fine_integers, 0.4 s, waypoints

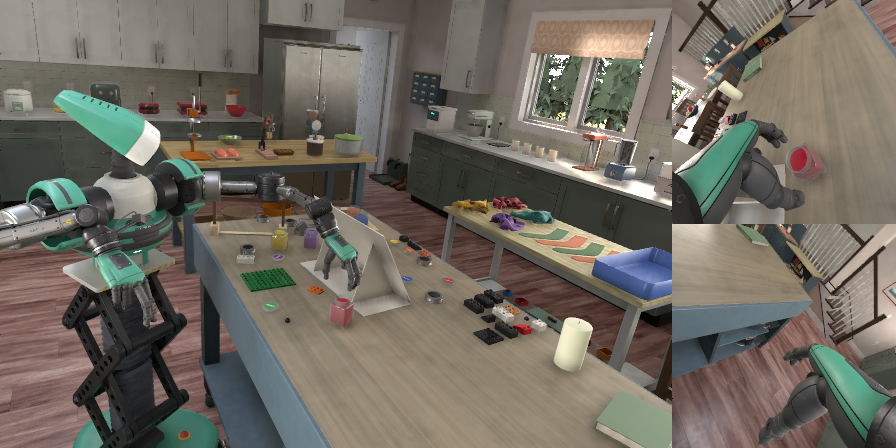R 438 -272 189, 0 0 -100, 100 -1 0, 96, tips 15 -12 123, 23 106 124, 6 106 125, -10 40 66, -21 39 60. L 647 259 132, -2 0 -100, -100 1 2, 74, tips 15 -2 125, 24 -91 126, 6 -92 126, -10 -40 66, -21 -39 60. Base. Camera 1294 -827 770, -49 80 -34, 83 55 8
43846,-27163,18937,-22288,-22098,62,9600,1512,-1230,12299,2321,10558,12427,593,10635,12532,-970,3994,6611,-2097,3938,5967,64744,25878,13197,21991,-22258,-253,7411,1501,-221,12460,2401,-9106,12556,626,-9160,12568,-980,-3982,6617,-2105,-3888,5984,0,0,0

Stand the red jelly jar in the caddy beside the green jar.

43896,-27158,19068,-22286,-22099,49,9600,1492,-1200,12307,2326,10562,12426,597,10635,12531,-1027,3983,6652,-2072,3937,5965,66541,25773,9928,22008,-22395,-93,7408,1508,-204,12458,2398,-9071,12555,621,-9174,12569,-985,-3988,6633,-2077,-3881,5974,-5,5,1
